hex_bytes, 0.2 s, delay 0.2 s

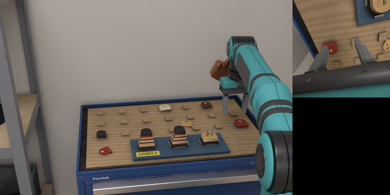R 305 606 1135, -1 100 -1, -99 -1 -13, 59. Base. Camera 705, 0 44 90, 100 1 0

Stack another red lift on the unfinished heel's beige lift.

7E87C88468007F980076B800800800
